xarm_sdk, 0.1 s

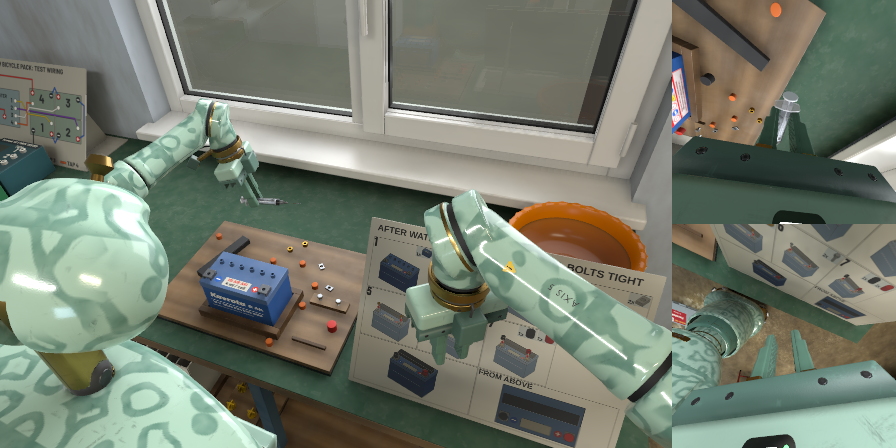R 401 -264 228, 0 0 -100, 63 -77 1, 21. L 706 262 116, 7 -24 -97, 97 26 0, 15. Base. Camera 30 -318 772, 66 37 -66, 42 -90 -8
right.set_servo_cartesian([400.9, -263.7, 228.1, 179.7, 0.0, 39.3])
right.set_gripper_position(163)
left.set_servo_cartesian([705.7, 261.7, 116.2, 179.7, 14.6, 104.7])
left.set_gripper_position(115)
base.move(0.0, 0.0, 0.0)

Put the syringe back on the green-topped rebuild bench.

right.set_servo_cartesian([401.6, -262.6, 228.0, 179.7, 0.1, 39.3])
left.set_servo_cartesian([706.4, 262.5, 115.2, 179.9, 14.7, 104.7])
left.set_gripper_position(2)
base.move(13.3, 27.7, -3.0)
